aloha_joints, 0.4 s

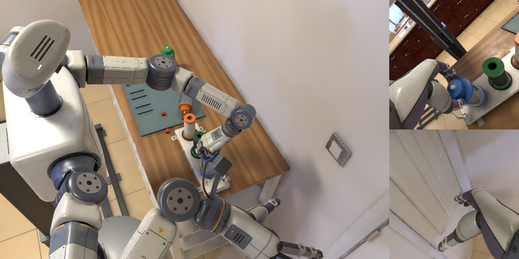R joints 57 109 -20 129 57 -81 131, 435 -504 666, 88 0 -48, 6 -99 12, 96, tips 15 -12 123, 21 106 124, 4 106 125, -13 107 122, -28 104 102. L joints 74 -4 -91 47 104 -106 -134, 503 -23 188, 0 0 -100, 99 -12 0, 46, tips 15 -16 124, 24 -77 126, 6 -77 125, -10 -41 61, -21 -39 55. Torso joints 898. Base. Camera 183 -637 1269, 23 54 -81, 93 -37 1
[1.295, -0.062, -1.587, 0.821, 1.822, -1.844, -2.335, 0.48, 0.015, -0.016, 0.124, 0.024, -0.077, 0.126, 0.006, -0.077, 0.125, -0.010, -0.041, 0.061, -0.021, -0.039, 0.055, 0.988, 1.897, -0.356, 2.254, 0.998, -1.412, 2.281, 1.00, 0.015, -0.012, 0.123, 0.021, 0.106, 0.124, 0.004, 0.106, 0.125, -0.013, 0.107, 0.122, -0.028, 0.104, 0.102, 0.898, 0.000, 0.000, 0.000]

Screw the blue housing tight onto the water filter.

[1.285, -0.006, -1.564, 0.872, 1.872, -1.767, -2.167, 0.50, 0.015, -0.015, 0.124, 0.024, -0.077, 0.126, 0.006, -0.079, 0.125, -0.010, -0.041, 0.065, -0.021, -0.039, 0.058, 0.982, 1.892, -0.344, 2.253, 0.998, -1.419, 2.279, 1.00, 0.015, -0.012, 0.123, 0.021, 0.106, 0.124, 0.004, 0.106, 0.125, -0.013, 0.107, 0.122, -0.028, 0.104, 0.102, 0.898, 0.000, 0.000, 0.000]
